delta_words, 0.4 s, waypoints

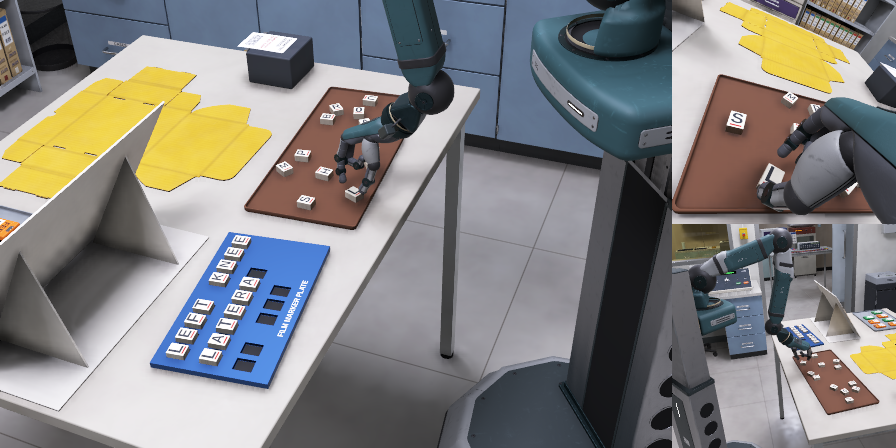R -12 897 1303, -22 95 -21, -70 0 71, 21, tips 15 22 124, 15 72 125, 6 44 74. Base. Camera 937, -3 61 80, 100 5 0

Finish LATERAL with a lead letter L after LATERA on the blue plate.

R right 2 down 1 away 2 tipaway 0 close 1t500500500i500500500m500499499 B500500500
